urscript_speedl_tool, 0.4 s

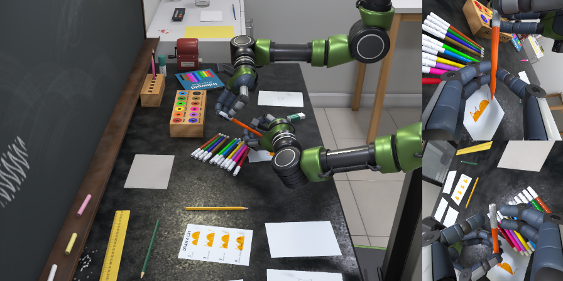R 29 615 1075, -39 62 -68, -46 51 73, 20, tips 0 -19 129, 12 18 131, -12 18 131. L 98 659 1082, -48 36 80, 48 -65 58, 3, tips 0 12 144, 12 -9 145, -12 -7 146. Base. Camera 734, -1 54 84, 100 2 0

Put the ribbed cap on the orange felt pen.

speedl(in_tool([0.000, 0.000, 0.001, 0.00, 0.00, 0.00]), a=5) # right
rq_move(224) # right
set_thumb([0.000, 0.010, 0.002]) # right
set_index([0.000, -0.014, 0.000]) # right
set_middle([0.000, -0.012, 0.000]) # right
speedl(in_tool([0.000, 0.000, 0.000, 0.00, 0.00, 0.00]), a=5) # left
rq_move(255) # left
set_thumb([0.000, 0.000, 0.000]) # left
set_index([0.000, 0.000, 0.000]) # left
set_middle([0.000, 0.000, 0.000]) # left
set_base([0.000, 0.000, 0.000])
